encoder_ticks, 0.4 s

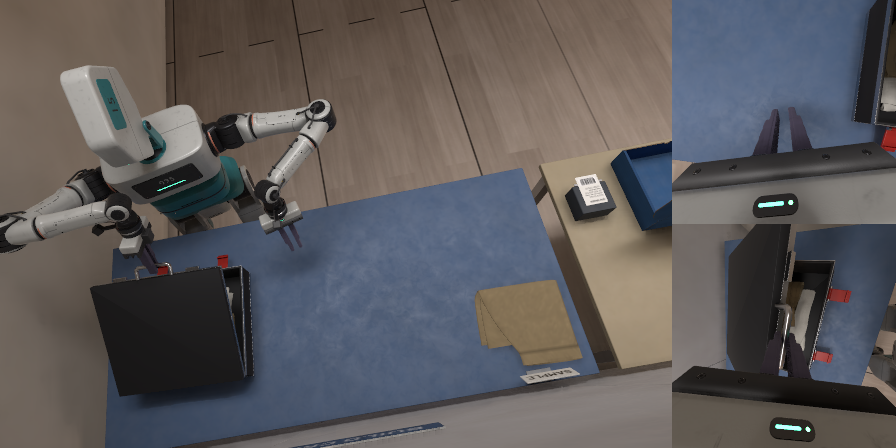R joints 135 32 -99 123 -72 93 12, 375 -135 340, 36 -18 -92, -89 22 -39, 12. L joints 113 73 -107 131 79 -78 61, 430 295 205, 37 2 -93, 4 -100 0, 18. Torso joints 383. Base. Camera 969 407 1556, -38 3 -92, 36 93 -12
3579,2407,925,3448,1233,3108,2181,12,3339,2874,825,3534,2952,1155,2743,18,383,0,0,2048

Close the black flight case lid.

3507,2394,906,3503,1240,3059,2242,0,3339,2873,825,3534,2952,1155,2743,18,383,0,0,2048
